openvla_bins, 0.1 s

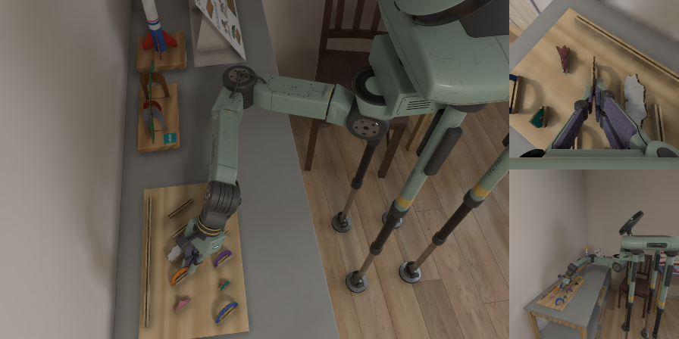R -165 251 1062, -37 76 53, -66 -62 42, 2. Base. Camera 1065, -2 -55 -84

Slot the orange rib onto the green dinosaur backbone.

128 125 123 128 128 128 0 128 128 128
